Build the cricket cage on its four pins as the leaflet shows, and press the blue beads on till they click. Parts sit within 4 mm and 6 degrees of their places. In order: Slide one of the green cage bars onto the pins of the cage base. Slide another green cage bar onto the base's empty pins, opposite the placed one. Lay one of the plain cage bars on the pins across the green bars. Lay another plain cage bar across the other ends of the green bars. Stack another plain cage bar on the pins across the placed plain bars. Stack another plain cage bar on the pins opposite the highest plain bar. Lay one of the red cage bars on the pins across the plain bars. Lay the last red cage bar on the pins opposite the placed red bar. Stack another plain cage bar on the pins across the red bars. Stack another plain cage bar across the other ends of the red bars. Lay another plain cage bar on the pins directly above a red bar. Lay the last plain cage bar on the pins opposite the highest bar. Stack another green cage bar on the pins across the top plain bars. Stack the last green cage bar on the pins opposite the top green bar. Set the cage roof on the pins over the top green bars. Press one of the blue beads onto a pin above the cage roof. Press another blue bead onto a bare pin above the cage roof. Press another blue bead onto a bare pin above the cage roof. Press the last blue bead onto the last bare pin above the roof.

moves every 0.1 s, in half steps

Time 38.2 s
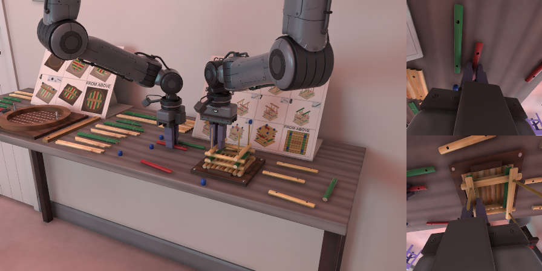C522 R513606503500600500590500456012e546528422 L477620535500600500450500413012e417526484

hold
hold
hold
hold
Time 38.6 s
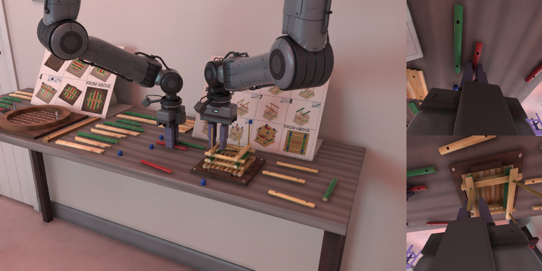C522 R513606503500600500590500456024e546528423 L477620535500600500450500413012e417526484

hold
hold
R502488499 L500490500
R505472497500498500504 L502478499
R526460485500484500500 L508458491
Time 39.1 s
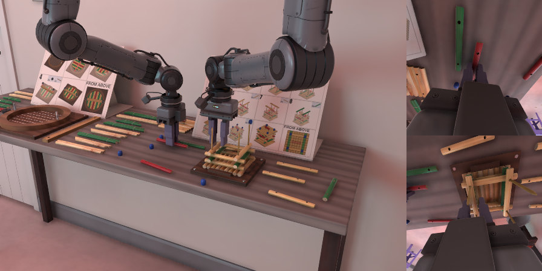C522 R514602503500600500591501458024e546528421 L477617535500600500450500413012e417526483

R551452472500468500500 L517442481500498500500
R573450459500456500500 L536440462
R584454453500448500500 L549444445500498500500
R587464447499442498500 L557446438500498500500
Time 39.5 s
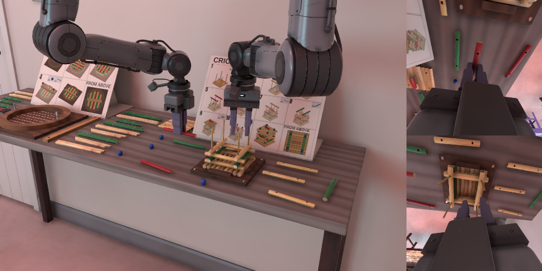C522 R528593495499600501599501486028e546527408 L484605527500600500451500413012e418526475

R585474439499440498500 L557448438500496500500
R578494431499438498500 L557450438
R570518424499436498500 L558450435498498501500
R557542422500438500500e548486450 L558450435498498501500
